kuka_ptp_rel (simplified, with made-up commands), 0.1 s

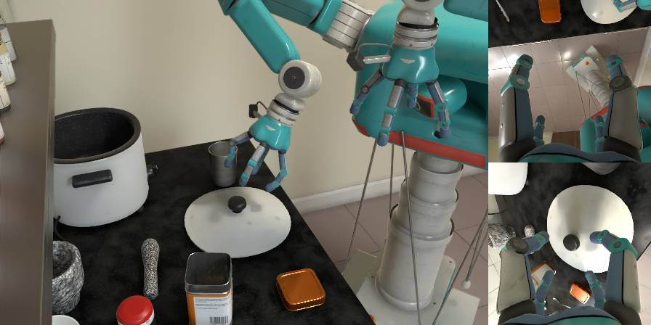R joints 119 66 -118 130 -112 68 166, 459 -281 109, 44 -25 -86, -17 92 -36, 81, tips 0 -47 123, 47 0 123, 0 47 123, -47 0 123. L joints 120 27 -72 78 -65 98 -10, 419 -23 290, 0 0 -100, 0 -100 0, 126, tips 0 73 123, 73 0 123, 0 -73 123, -73 0 123. Torso joints 306. Camera 1103 131 644, -70 -46 -55, -55 84 -1

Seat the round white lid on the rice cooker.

R: PTP_REL {A1 -1.09, A2 -0.66, A3 -0.06, A4 -0.82, A5 -0.90, A6 -0.41, A7 0.29}
R: GRIP(73.2)
R: SET_thumb({thumb_x 0.0, thumb_y 4.0, thumb_z 0.0})
R: SET_index({index_x -4.0, index_y 0.0, index_z 0.0})
R: SET_middle({middle_x 0.0, middle_y -4.0, middle_z 0.0})
R: SET_ring({ring_x 4.0, ring_y 0.0, ring_z 0.0})
L: PTP_REL {A1 -0.01, A2 -0.03, A3 -0.01, A4 -0.07, A5 -0.01, A6 0.01, A7 -0.05}
